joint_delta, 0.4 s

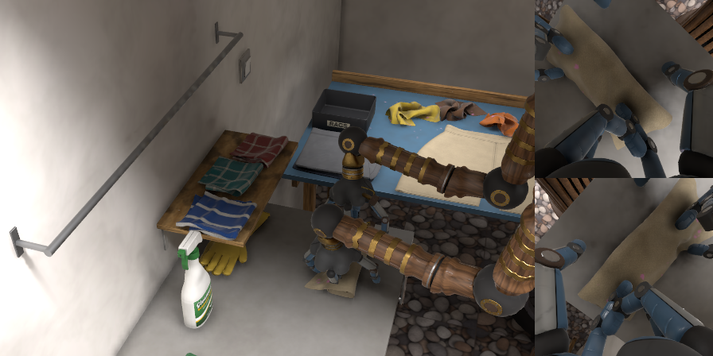R joints -24 4 36 94 13 -107 -7, 525 -241 939, -11 28 -95, 99 0 -12, 140, tips 0 -97 179, -25 0 113, 0 62 179, 7 0 165. L joints -76 12 60 88 12 -91 18, 523 -88 934, -6 -38 -92, -100 0 7, 139, tips 0 97 179, -26 0 113, 0 -62 179, 7 0 164. Torso joints 666. Base. Camera 279 1205 2206, 26 -76 -59, -95 -32 -1

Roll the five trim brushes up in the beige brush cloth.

R498492499506505501503501t500500500i499500501m500500500r500500500 L485485499510513503515501t500500500i500500500m500500500r500500500 B500500500
